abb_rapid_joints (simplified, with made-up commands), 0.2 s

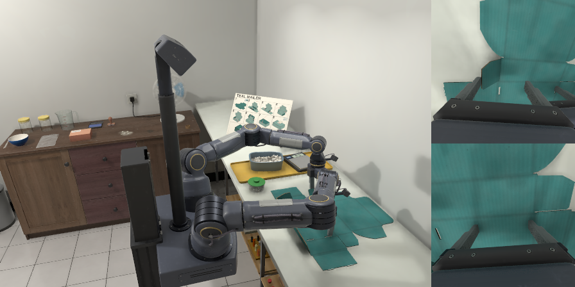R joints 15 80 58 73 -82 79 55, 564 -56 15, 1 0 -100, -1 -100 0, 110. L joints 19 78 68 59 -77 84 36, 621 100 72, 0 -16 -99, -2 -99 16, 97. Torso joints 577. Base. Camera -96 -1046 935, 19 88 -43, 97 -23 -4
T_ROB_R: MoveAbsJ [15.3,79.7,58.3,72.9,-82.2,79.4,54.7], v10, fine, tool0;
T_ROB_R: g_MoveTo 109.9;
T_ROB_L: MoveAbsJ [18.9,78.2,67.5,59.4,-76.8,83.9,36.0], v10, fine, tool0;
T_ROB_L: g_MoveTo 96.7;
Set_torso [577.1];
Set_base [0.0,0.0,0.0];

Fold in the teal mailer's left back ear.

T_ROB_R: MoveAbsJ [15.6,80.6,57.6,72.8,-82.6,78.7,54.5], v30, fine, tool0;
T_ROB_R: g_MoveTo 110.0;
T_ROB_L: MoveAbsJ [19.0,78.4,67.8,59.3,-76.6,83.6,35.9], v20, fine, tool0;
T_ROB_L: g_MoveTo 96.5;
Set_torso [576.3];
Set_base [0.0,0.1,0.0];
